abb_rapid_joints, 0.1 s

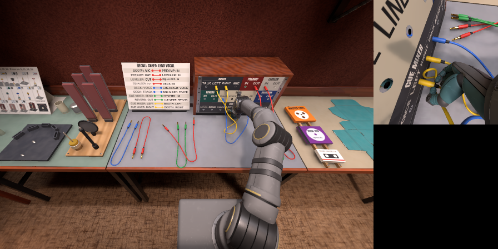R joints 29 68 34 56 -40 41 124, 691 -114 42, 60 48 -64, -13 -74 -67, 6, tips 14 25 89, 16 50 88, 5 37 60. Torso joints 560. Base. Head 0 49. Camera 18 158 709, 66 0 -75, 0 -100 0
MoveAbsJ [29.4,67.6,33.6,56.0,-40.3,41.3,124.2], vmax, fine, tool0;
g_MoveTo 6.1;
Set_thumb [14.1,24.8,88.9];
Set_index [15.6,49.9,88.0];
Set_middle [5.5,37.1,60.4];
Set_torso [559.9];
Set_base [0.0,0.0,0.0];
Set_head [-0.1,48.8];

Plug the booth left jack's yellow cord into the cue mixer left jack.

MoveAbsJ [29.8,67.3,33.8,56.3,-40.2,41.4,123.8], vmax, fine, tool0;
g_MoveTo 0.0;
Set_thumb [15.1,31.7,87.0];
Set_index [16.1,46.6,88.0];
Set_middle [5.5,36.8,58.5];
